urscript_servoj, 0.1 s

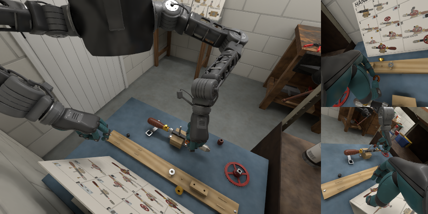R joints 122 46 -134 109 -45 35 132, 486 -125 193, 0 0 -100, 18 98 0, 42, tips 15 18 124, 24 76 125, 6 76 125, -10 40 66. L joints 59 61 -73 113 52 -53 48, 542 204 104, -2 -13 -99, -97 23 -1, 5, tips 18 -32 106, 19 -59 108, 6 -44 67, -10 -42 60. Torso joints 420. Base. Camera 785 28 614, -66 16 -73, 23 97 1
servoj([2.1359, 0.7958, -2.3354, 1.9052, -0.7798, 0.6185, 2.3064]) # right
rq_move(142) # right
set_thumb([0.015, 0.018, 0.124]) # right
set_index([0.024, 0.076, 0.125]) # right
set_middle([0.006, 0.076, 0.125]) # right
set_ring([-0.010, 0.040, 0.066]) # right
servoj([1.0284, 1.0690, -1.2721, 1.9753, 0.9005, -0.9229, 0.8294]) # left
rq_move(242) # left
set_thumb([0.018, -0.032, 0.106]) # left
set_index([0.019, -0.059, 0.108]) # left
set_middle([0.006, -0.044, 0.067]) # left
set_ring([-0.010, -0.042, 0.060]) # left
set_torso([0.420])
set_base([0.000, 0.000, 0.0000])

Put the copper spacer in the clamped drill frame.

servoj([2.1366, 0.7956, -2.3368, 1.9061, -0.7810, 0.6183, 2.3073]) # right
set_index([0.023, 0.075, 0.125]) # right
set_ring([-0.010, 0.041, 0.065]) # right
servoj([1.0576, 1.1899, -1.2921, 2.1172, 1.0328, -0.8746, 0.6840]) # left
rq_move(252) # left
set_thumb([0.018, -0.034, 0.105]) # left
set_index([0.019, -0.055, 0.107]) # left
set_base([0.000, 0.000, -0.0001])
